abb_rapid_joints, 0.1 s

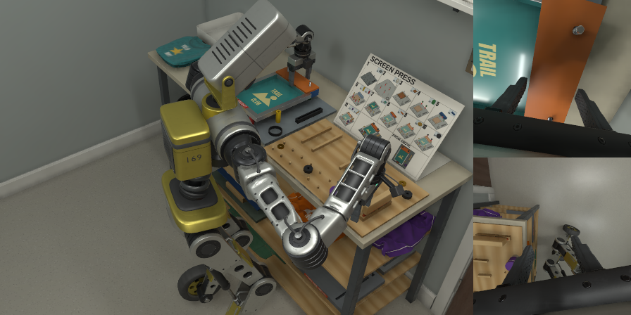R joints 98 90 -74 121 -76 111 90, 299 -389 1056, 0 0 -100, -83 -56 0, 60. L joints 72 48 -64 47 -107 91 -78, 538 473 881, 0 1 -100, 96 26 0, 78. Torso joints 395. Base. Camera -311 -1139 2051, 25 71 -66, 94 -34 -1
T_ROB_R: MoveAbsJ [98.2,90.5,-73.5,121.4,-76.5,111.1,89.6], vmax, fine, tool0;
T_ROB_R: g_MoveTo 59.8;
T_ROB_L: MoveAbsJ [72.0,48.5,-64.3,47.5,-107.5,90.9,-78.5], vmax, fine, tool0;
T_ROB_L: g_MoveTo 77.7;
Set_torso [395.5];
Set_base [0.0,0.0,0.0];

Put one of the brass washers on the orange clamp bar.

T_ROB_L: MoveAbsJ [72.2,48.7,-64.3,48.1,-107.4,91.4,-78.1], vmax, fine, tool0;
T_ROB_L: g_MoveTo 84.7;
